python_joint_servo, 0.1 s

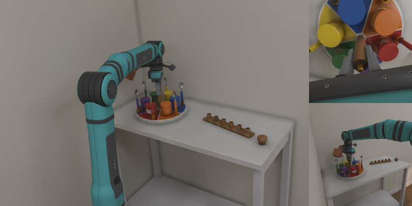R joints 25 3 95 0 82 -104, 627 -269 977, 0 0 -100, -98 21 0, 25. Base. Camera -1040 -204 1690, 91 -2 -42, -7 -99 -11
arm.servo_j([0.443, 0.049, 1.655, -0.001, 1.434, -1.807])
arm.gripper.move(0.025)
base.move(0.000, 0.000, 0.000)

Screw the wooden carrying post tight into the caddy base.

arm.servo_j([0.442, 0.050, 1.655, -0.001, 1.435, -1.256])
arm.gripper.move(0.013)
